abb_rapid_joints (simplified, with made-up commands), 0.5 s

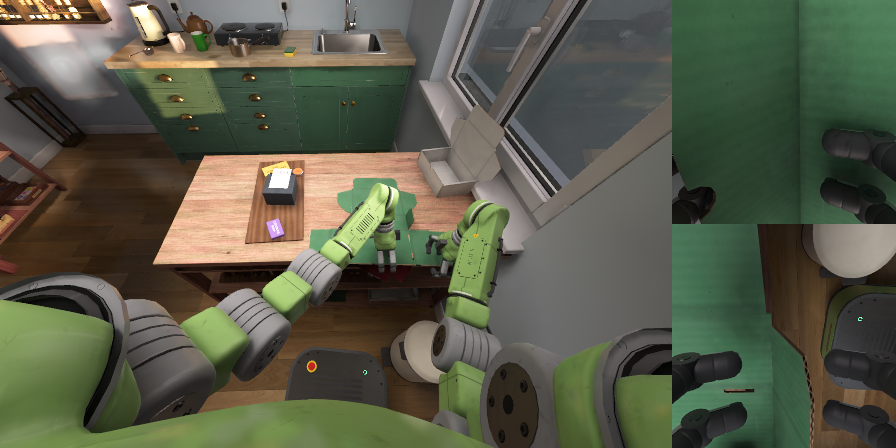R joints 19 -22 74 52 136 137 -73, 452 -291 830, -1 14 -99, -100 -8 0, 48, tips 19 -32 131, 18 32 130, -18 32 131, -18 -32 130. L joints -32 30 21 41 153 134 -13, 448 -136 798, -39 -19 -90, 92 -1 -39, 45, tips 18 29 129, 18 -32 131, -18 -32 130, -18 32 131. Torso joints 683. Base. Camera 102 7 1518, 57 5 -82, 9 -100 0
T_ROB_R: MoveAbsJ [18.8,-21.9,74.4,51.8,135.5,137.3,-73.3], v10, fine, tool0;
T_ROB_R: g_MoveTo 47.9;
T_ROB_R: Set_thumb [18.5,-32.1,130.5];
T_ROB_R: Set_index [18.4,31.8,130.3];
T_ROB_R: Set_middle [-18.4,32.4,130.6];
T_ROB_R: Set_ring [-18.4,-32.2,130.3];
T_ROB_L: MoveAbsJ [-31.6,30.4,21.2,41.1,152.6,134.0,-12.7], v10, fine, tool0;
T_ROB_L: g_MoveTo 45.1;
T_ROB_L: Set_thumb [18.4,29.2,128.6];
T_ROB_L: Set_index [18.4,-31.9,130.7];
T_ROB_L: Set_middle [-18.4,-32.5,130.2];
T_ROB_L: Set_ring [-18.4,31.9,130.8];
Set_torso [682.5];
Set_base [0.0,0.0,0.0];

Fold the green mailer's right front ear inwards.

T_ROB_R: MoveAbsJ [17.3,-10.4,66.0,46.7,138.7,132.8,-68.4], v100, fine, tool0;
T_ROB_R: g_MoveTo 48.1;
T_ROB_R: Set_thumb [18.5,-32.2,131.1];
T_ROB_R: Set_index [18.4,32.1,130.2];
T_ROB_R: Set_middle [-18.4,32.3,130.7];
T_ROB_R: Set_ring [-18.4,-31.4,130.5];
T_ROB_L: MoveAbsJ [-31.6,31.4,18.4,39.8,155.1,131.0,-11.6], v30, fine, tool0;
T_ROB_L: g_MoveTo 51.4;
T_ROB_L: Set_thumb [18.5,35.6,132.6];
T_ROB_L: Set_index [18.4,-31.6,130.1];
T_ROB_L: Set_middle [-18.4,-32.0,130.9];
T_ROB_L: Set_ring [-18.4,31.7,130.8];
Set_torso [681.1];
Set_base [0.0,0.1,0.0];
